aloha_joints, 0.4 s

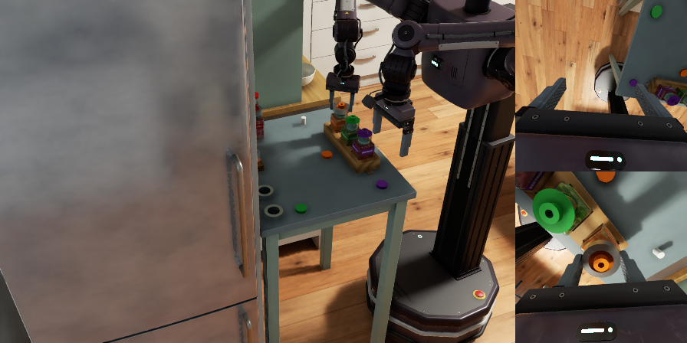R joints 123 70 -131 136 -75 0 -76, 326 -266 996, 0 0 -100, 74 -67 0, 57. L joints 144 33 -134 100 -75 41 145, 488 216 1195, 0 0 -100, 0 -100 0, 110. Torso joints 801. Base. Camera 1314 1222 2058, -32 -73 -60, -91 42 -3
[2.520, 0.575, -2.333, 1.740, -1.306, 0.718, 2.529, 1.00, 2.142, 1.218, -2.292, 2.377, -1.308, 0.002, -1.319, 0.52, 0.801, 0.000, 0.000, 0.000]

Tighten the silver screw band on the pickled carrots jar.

[2.520, 0.574, -2.333, 1.739, -1.306, 0.718, 2.528, 1.00, 2.113, 1.225, -2.262, 2.375, -1.318, -0.006, -0.474, 0.43, 0.801, 0.000, 0.000, 0.000]
